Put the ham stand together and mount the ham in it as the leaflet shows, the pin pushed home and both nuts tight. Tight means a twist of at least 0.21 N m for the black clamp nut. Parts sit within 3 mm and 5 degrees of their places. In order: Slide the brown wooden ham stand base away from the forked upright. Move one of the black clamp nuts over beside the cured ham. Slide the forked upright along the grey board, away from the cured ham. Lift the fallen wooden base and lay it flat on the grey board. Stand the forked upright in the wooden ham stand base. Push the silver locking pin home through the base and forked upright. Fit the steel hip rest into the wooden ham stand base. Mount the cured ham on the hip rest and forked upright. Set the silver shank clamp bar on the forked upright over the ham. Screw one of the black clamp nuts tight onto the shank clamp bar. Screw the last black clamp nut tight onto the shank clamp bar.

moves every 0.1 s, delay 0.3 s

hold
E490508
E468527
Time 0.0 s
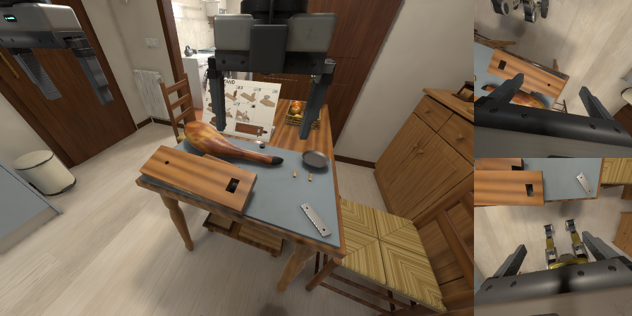C539 R507532303500600500598500481110e574490278 L424529326501600500402500519110e391488263 E511539

E444547
E435555
E448544
hold
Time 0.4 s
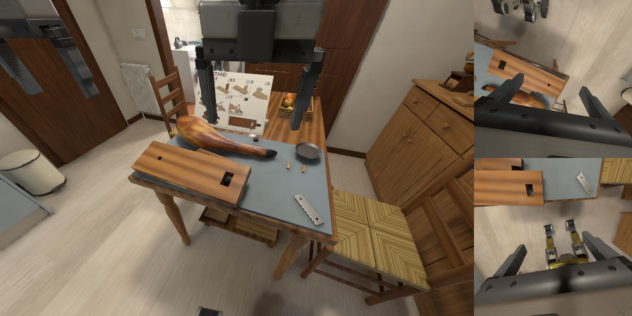C542 R502531304500600500599500489110e570489284 L417527321501600500401500511110e389486256 E507542

hold
hold
hold
hold
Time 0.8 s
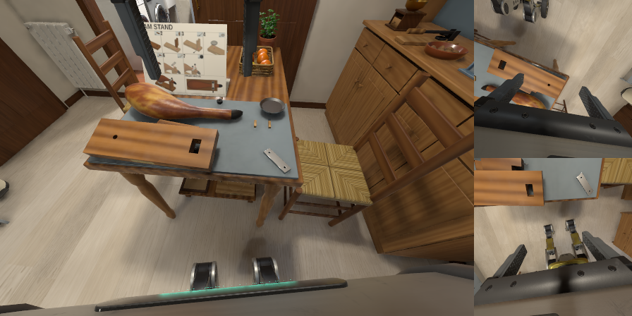C553 R486527305500600500600500510110e557486299 L400524303500600500400500490110e386483234 E495553

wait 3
R499501498498501502500
R498502496495503504500
R497503494493505506500e509504502
R495503492490506509500e512504502
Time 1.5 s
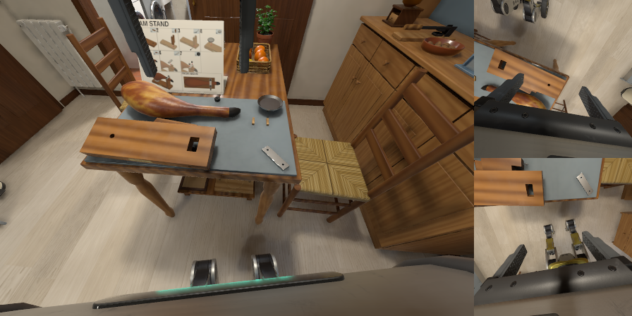C553 R485527305500600500599500510110e556486300 L399524303500600500401500489110e386483233 E495553

R494502490487508511500e516507503
R492500489483511513500e518511504
R491497488480514515500e521513504
R490493488477516516500e525515504
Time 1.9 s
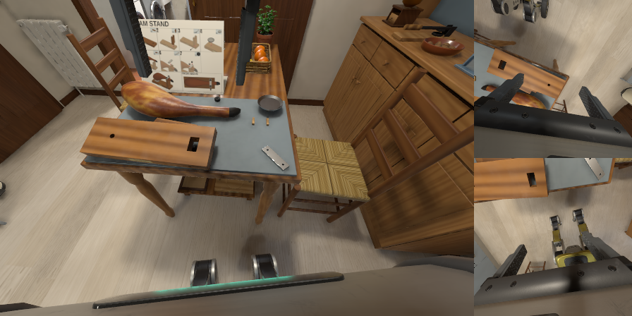C553 R484528302488598487599512502110e560487301 L399524303500600500401501489110e386483233 E495553

R490487490474519517500e527517503
R490482494471522518500e530519501
R491476501467525518500e532521499
R493471509463527518500e533524498
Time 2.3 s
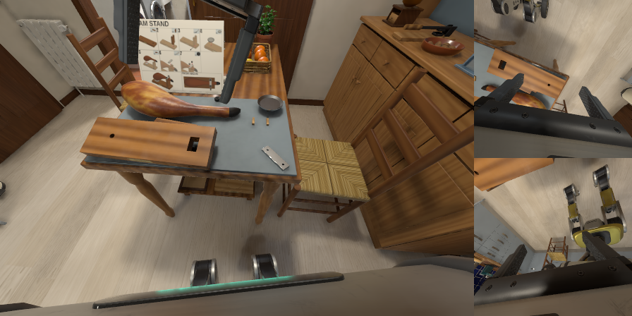C553 R480526297462585463592530473110e569493303 L399523303500600500401501489110e386483233 E495553

R497468519460530518500e535523494
R504468532456532517500e536525491
R512471545452533516500e536527488
R521478557449535515500e535527484
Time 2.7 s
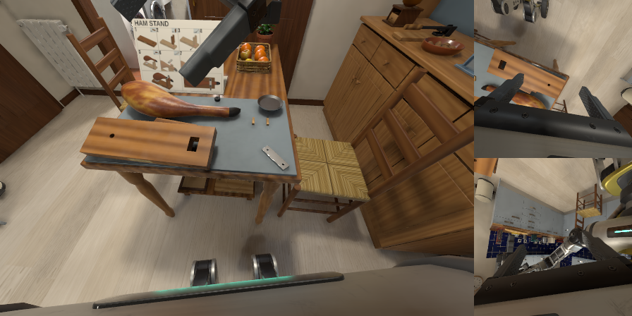C553 R476515299426546451564523426110e582501303 L399523303500600500401501489110e386483233 E495553

R531488567447536515500e535525479
R540500572447536514500e532522477
R547508572448535513500e528516476
R551512566451533513500e523507476
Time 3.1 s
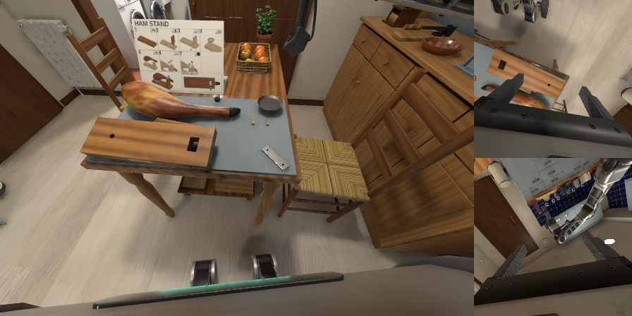C553 R483504320402499481518466408110e598512298 L399524303501600500401501489110e386483233 E495553

R552513557454532512500
R552512547457531511500
R553513536460530511500
R554517525462529511500
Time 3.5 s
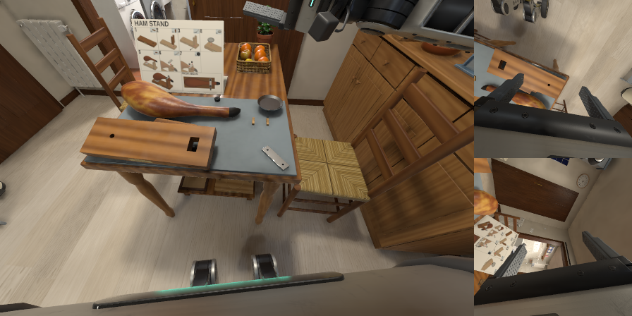C553 R503508350409488540492410456110e610519288 L399524303500600500401501489110e386483233 E495553

R553523515462527511500
R551529504463526511500
R547532493464524511500e509497482
R542533484465523510500e509497482
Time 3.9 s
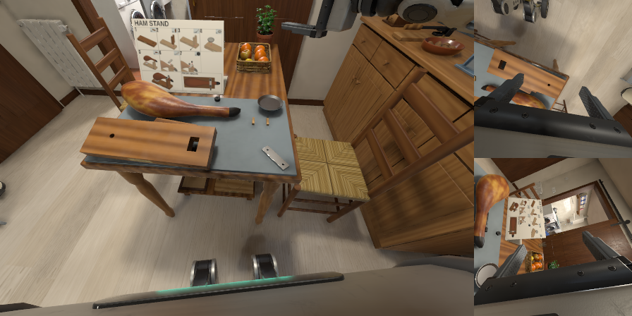C553 R526515364436512576503402518110e616516279 L399523303500600500401501489110e386483233 E495553

R536533476466521509500e507498484
R531533469468518507500e506500485
R526530465470516506500e506501486
R522526462472514505500e505503488
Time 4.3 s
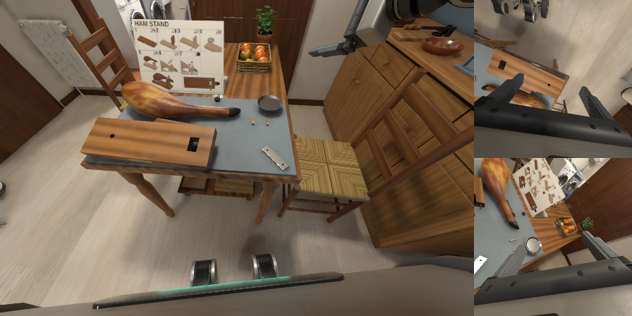C553 R546529360459547578531427561110e621515271 L399524303500600500401500489110e386483233 E495553

R518522461473512504500e504501489
R514518461476511503500
R511515463479509502500
R509512466481507502500
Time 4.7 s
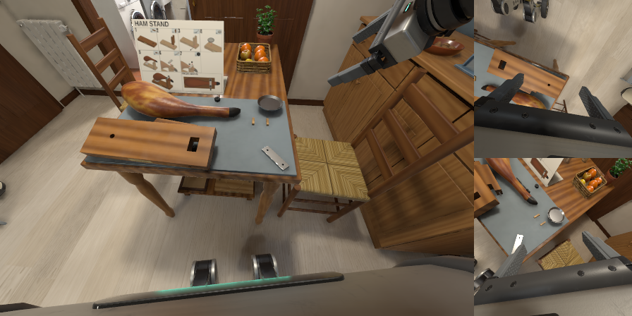C553 R557541345470575559553462576110e624516264 L399524303500600500401500489110e386483233 E495553

R507508471483505501500
R505506475486503500500
R504504480490503500500
R503503485493502500500
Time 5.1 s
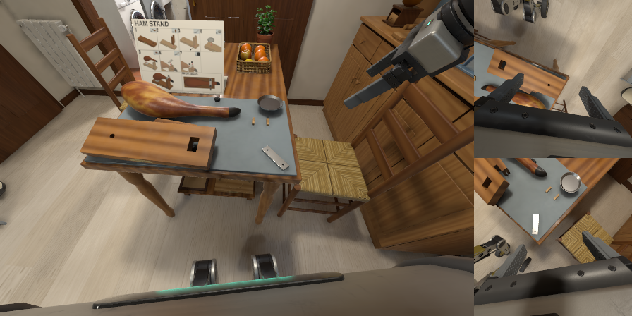C553 R562547329473589536564488576110e625518260 L399524303500600500401500489110e386483233 E495553

R502502490495501500500e500497497
hold
R500500499499500500500
hold
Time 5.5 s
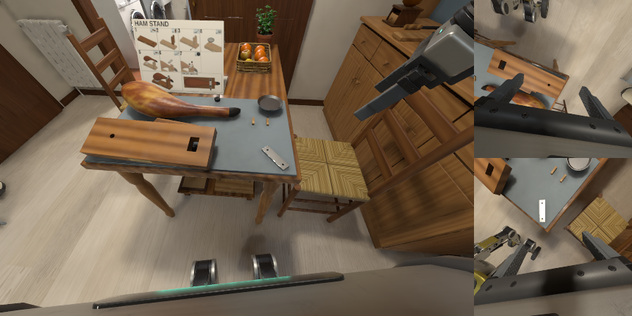C553 R564549321474594524567499575110e626520259 L399524303500600500401500489110e386483233 E495553

hold
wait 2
L498501499
L495503497501500499500
L491506495501500497500e494507491
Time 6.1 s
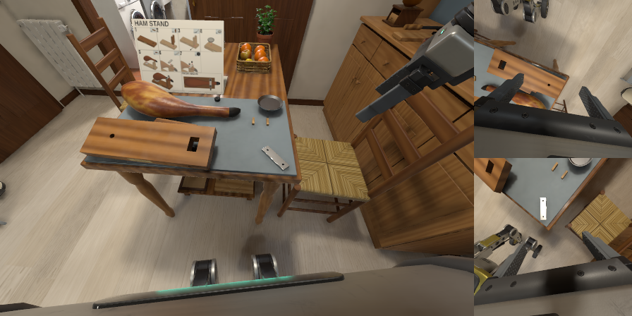C553 R564549320475594523567500575110e626518258 L399524303500600500401500489110e386483233 E495553

L488508493502501496500e492509488
L487511492502501496500e490514486
L487515491502502495500e488518485
L487519490503503494500e486523484
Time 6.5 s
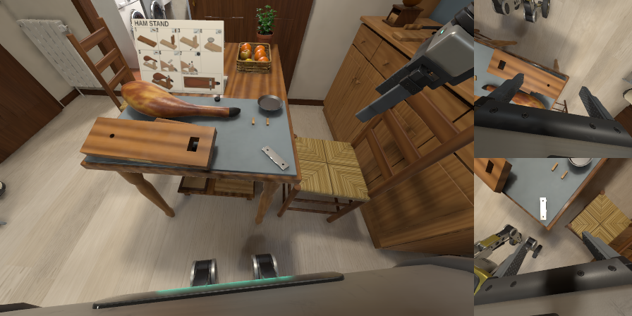C553 R564549320475594523567500575110e626519258 L396525301503600502401503489110e384484231 E495553

L489523491504504492500e485527484
L493527492504506491500e486531486
L499531495504509491500e486535489
L505534498505511490500e487538493
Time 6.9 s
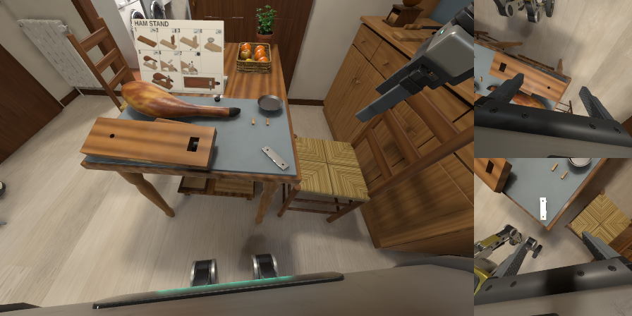C553 R564549320474594523567500575110e626519258 L391533297512599506401512494110e379492225 E495553

L512535502506513490500e488542498
L520535507507516490500e490544505
L527534512507518490500e492546514
L532532517508520492500e495548521
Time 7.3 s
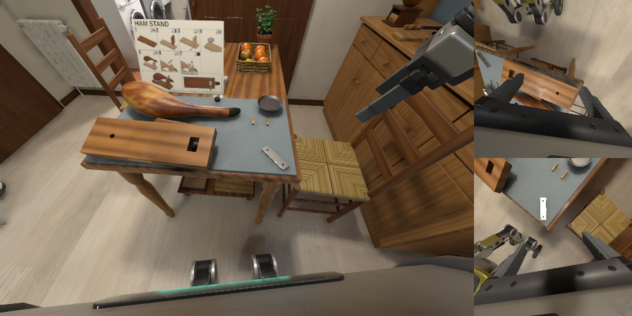C553 R564549320474594523567500575110e626518258 L391547295528596511404527509110e373508219 E495553

Re500499499 L536529522509522494500e499545529
L539525526510523496500e503538535
L542519530511523499500e508533543
R500500500 L544515531510523501500e512528547
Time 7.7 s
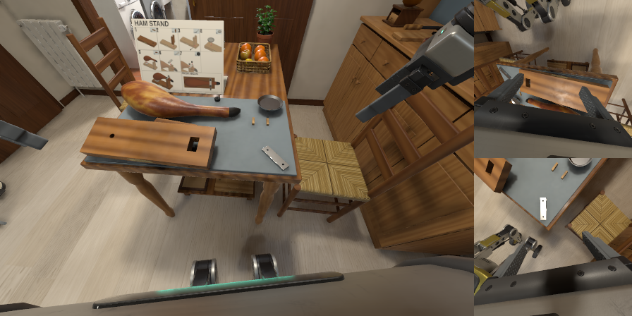C553 R564549320475594523567500575110e626519258 L404561302543589512415536539110e369528225 E495553

L546510531511524503500e516519550
L548506529512525506500e519513549
L549502527512525508500e522505549
L549499524512524509500e524498547
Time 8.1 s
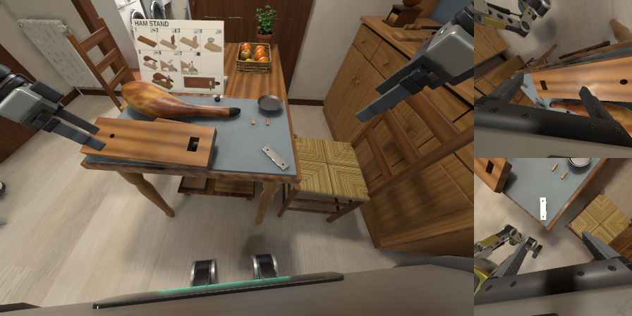C553 R564549320475594523567500575110e626518258 L422569315548588509436528572110e372543243 E495553

L548496522513524510500e526493544
L545493519513523511500e527489540
L541491516512521512500e527485536
L537491513512519512500e528483532
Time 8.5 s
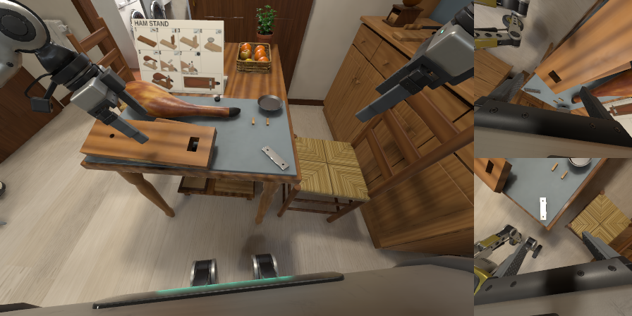C553 R564549320475594523567500575110e626518258 L444570327539592508466506594110e382546265 E495553

L534491511511517512500e525482526
L529491509511515511500e524482522
L524492507510513510500e522484518
L519493505508511509500e519485514
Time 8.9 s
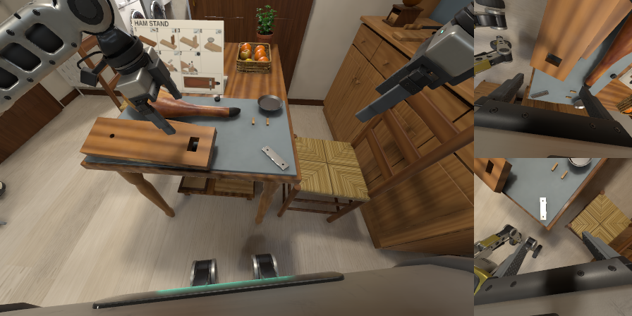C553 R564549320475594523567500575110e626518258 L461566334525596515498485599110e393540281 E495553

L515494504506509508500e514486510
L511496503505506505500
L507498502503504503500
L503498501
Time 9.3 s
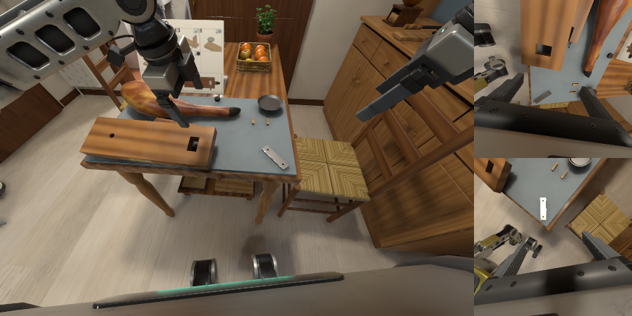C553 R564549320475594523567500575110e626518258 L471562337513596524519474595110e403532290 E495553

hold
hold
hold
B496500506
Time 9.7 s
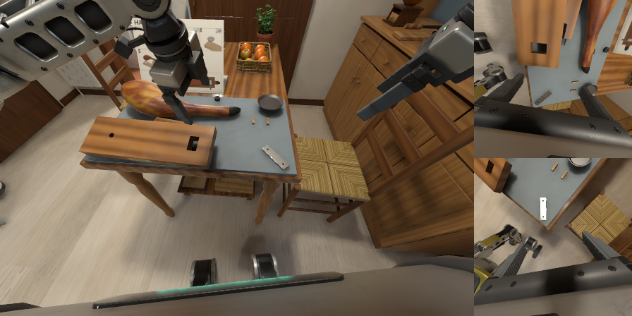C553 R564548320475594523567500575110e626518258 L474561338510596527526472592110e406529292 E495553

B487500521
L499500499 B477499537
R499499499 B471499545
B474499541
L500500500 B483500527
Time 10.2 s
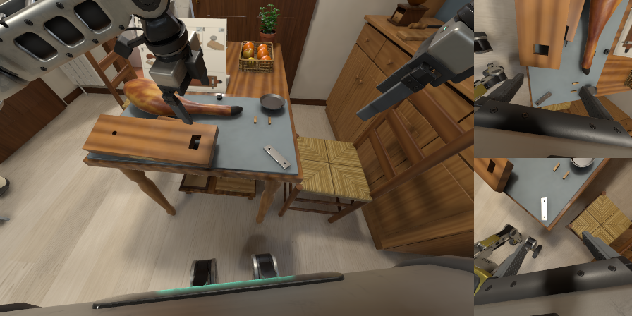C553 R564548320474594522567500575110e625518258 L474561337510596526525472593110e406529291 E495553

hold
R501501501 L501501501
hold
L501500500
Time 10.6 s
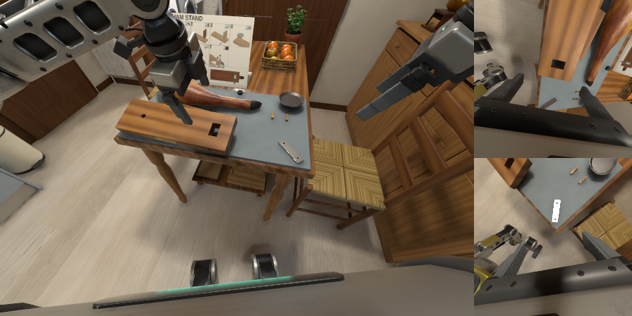C553 R564548321475594523567500575110e626518259 L473561338511596527525471592110e406529292 E495553

hold
hold
L500509501
L501520502500500500460
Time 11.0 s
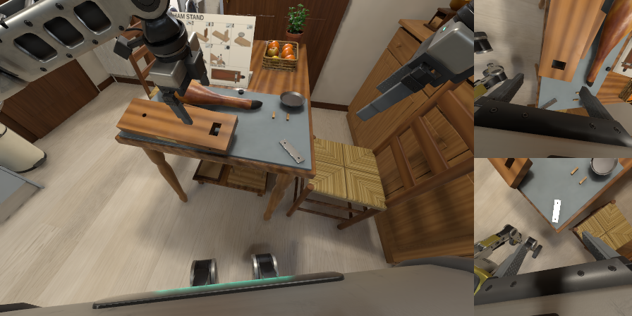C553 R564548320475594523567500575110e626518259 L474561337510596527525471592110e406529292 E495553

L501536503500500500460
L502550505500500500460
L503557505500500500489
L503555505
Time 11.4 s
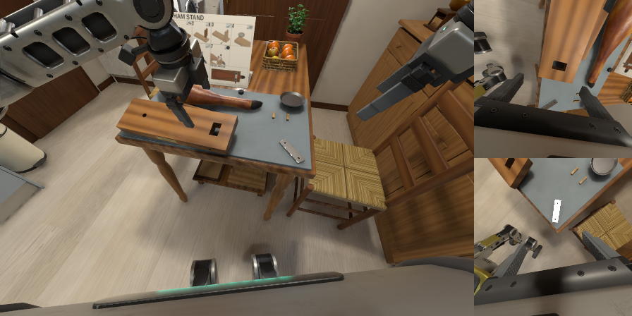C553 R564548320475594523567500575110e626518258 L474565338510596527525472592108e406531292 E495553

L502541504
L501526502
L500512501
hold
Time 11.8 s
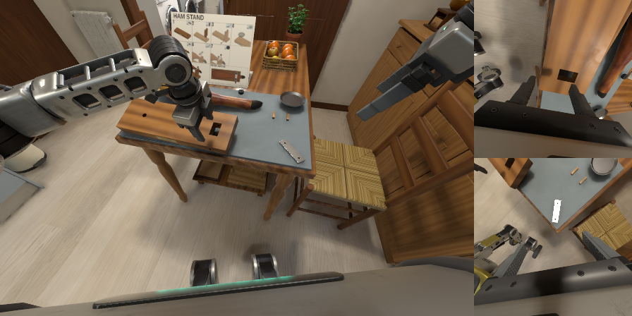C553 R564548320475594523567500575110e626518258 L475588340510596526525472593066e406543291 E495553

hold
L501503501
L501508502
L502513503499501500500
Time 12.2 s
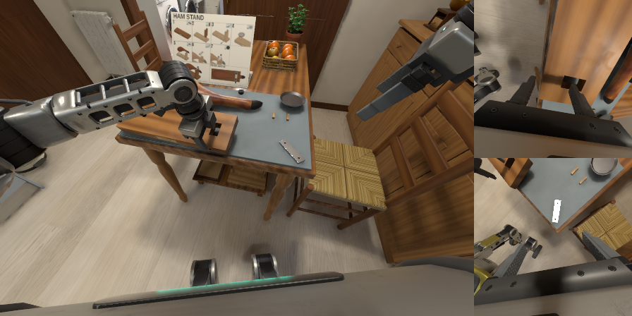C553 R564548320475594523567500575110e626518258 L475595341510596527525471592066e407546290 E495553

L502516504
L502516505
L502516505
L502515504e504503501
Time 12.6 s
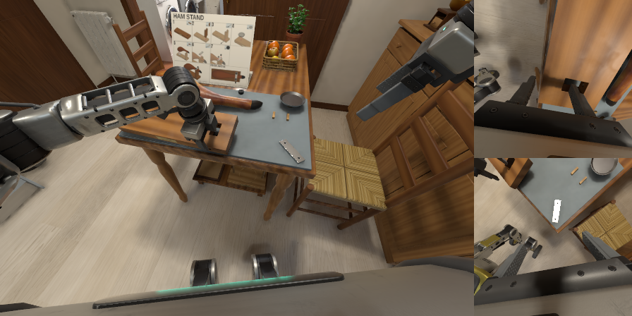C553 R564548320475594523567500575110e626518258 L476599342511596526526472593066e408548290 E495553

L501513503
L501509502
L501506501
L501502501
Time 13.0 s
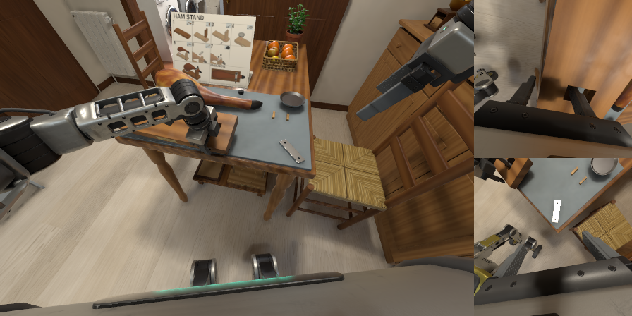C553 R564548320475594523567500575110e626518258 L476606344511596526526472593066e410550290 E495553

hold
hold
L500500500500500501460
L500500500500500501460
L500500500500500500460
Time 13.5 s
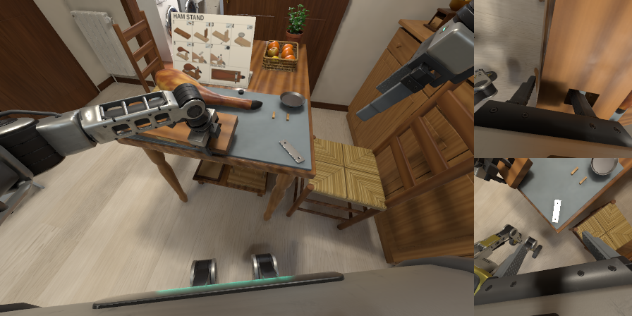C553 R564548320475594523567500575110e626518258 L477608344511596526526472592066e410551291 E495553

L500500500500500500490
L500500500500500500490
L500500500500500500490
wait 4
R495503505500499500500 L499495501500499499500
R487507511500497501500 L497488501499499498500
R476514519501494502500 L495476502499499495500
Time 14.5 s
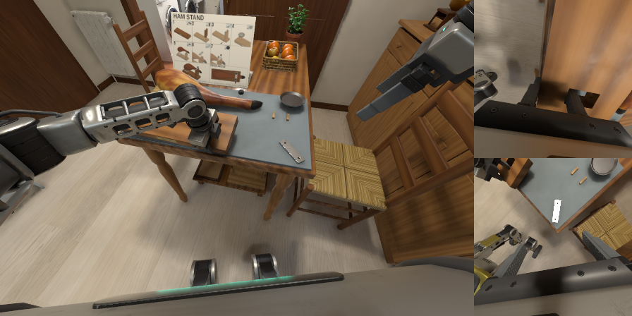C553 R564548320475594523567500575110e626518258 L477608344510596526526472593044e411551291 E495553

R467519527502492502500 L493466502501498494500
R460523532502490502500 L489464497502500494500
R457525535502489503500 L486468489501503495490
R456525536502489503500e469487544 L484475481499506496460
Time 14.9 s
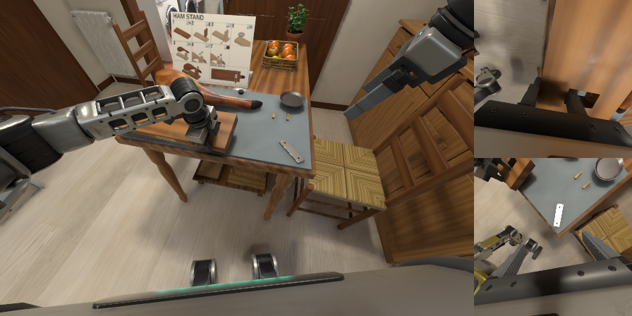C553 R558552325472594522563501578110e623514263 L476604344513597522526476593044e409550290 E495553

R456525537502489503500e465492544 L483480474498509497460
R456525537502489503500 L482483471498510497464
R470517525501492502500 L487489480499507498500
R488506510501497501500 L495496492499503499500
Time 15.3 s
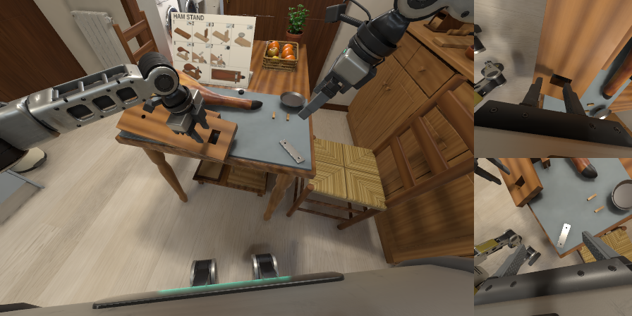C553 R540562339466592519550501587110e612507281 L471591339522595521528473592035e400545286 E495553

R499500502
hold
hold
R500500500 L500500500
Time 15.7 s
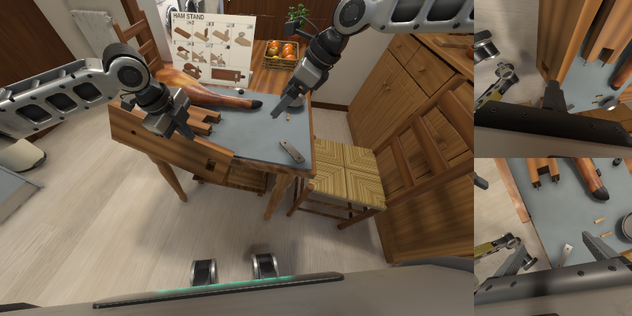C553 R527569350462591515540501592110e601507293 L466585331527595517536474589000e393543280 E495553

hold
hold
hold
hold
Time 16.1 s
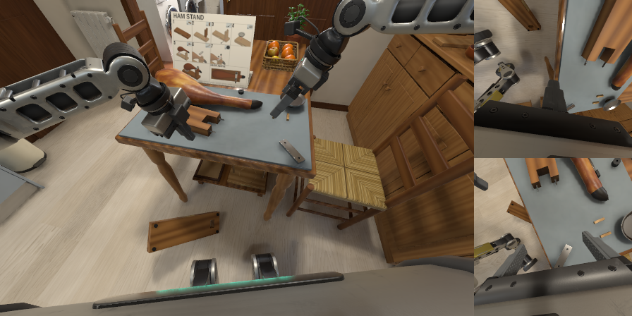C553 R527569350462591516540501592110e601507293 L466585331527595517536474590000e393543280 E495553

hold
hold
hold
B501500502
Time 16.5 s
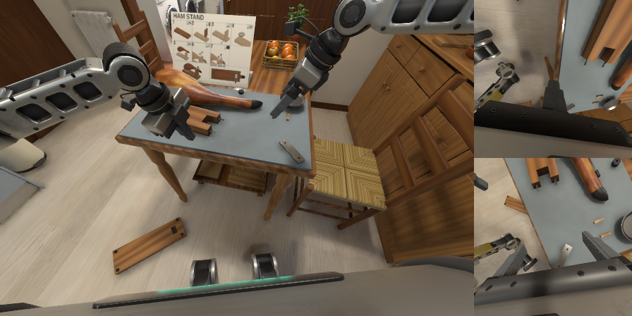C553 R527569350462591516540501592110e601507293 L466585331527595517536474590000e393543280 E495553

B503500508
B506500517
B510500527
R499500501 L499500500 B513500537
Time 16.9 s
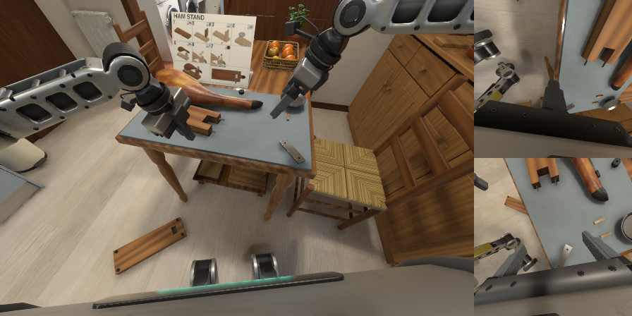C553 R527569350461591516540501592110e601507293 L466585331527595517536474590000e393543280 E495553

B517501546
R499500500 L499500500 B519501553
B522501560
R499500500 B524501566
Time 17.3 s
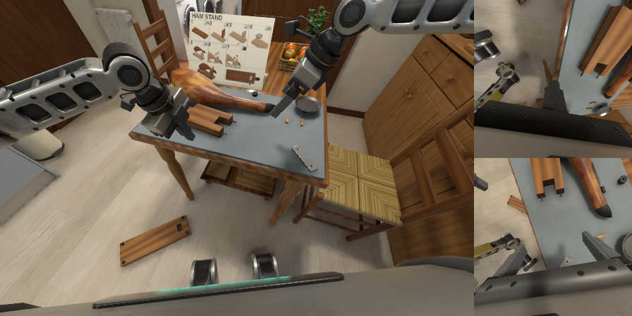C553 R527569350461591516540501592110e602507291 L465585331527595517536474590000e394543281 E495553

B526502571
L499501500 B527502575
B528502578
B529502580
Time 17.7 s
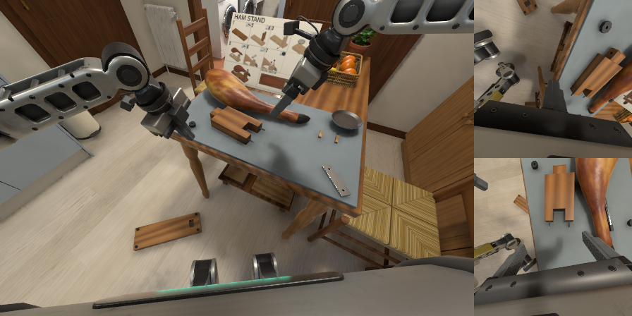C553 R527569350461591516540501592110e603507289 L465585331527595517536474590000e394543281 E495553

B529502581
R499500500 B529502580
B528502577
B527502574
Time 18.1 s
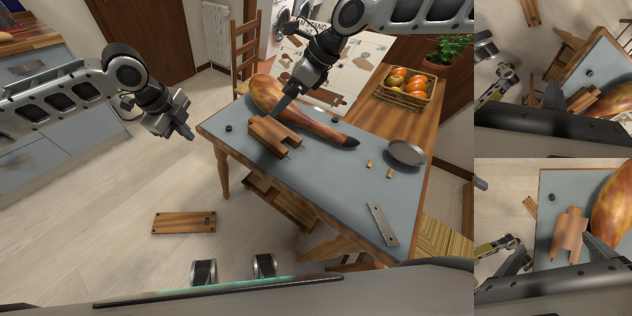C553 R527569350462591516540501592110e603507289 L465585331527595517536474590000e394543281 E495553

B525502570
B523502564
B521501558
R501500499 B518501551
